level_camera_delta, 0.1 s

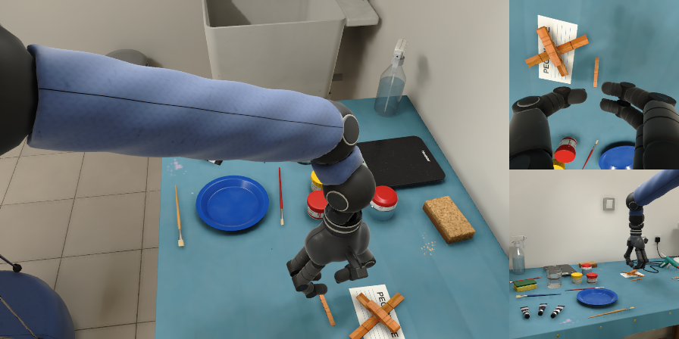R 134 746 444, -1 100 -1, -96 -1 -26, 21, tips 0 -23 159, 15 20 160, -15 21 160. Camera 817, -1 71 71, 100 1 0

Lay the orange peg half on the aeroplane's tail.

R499509500500500500501t500500500i500500500m500500500
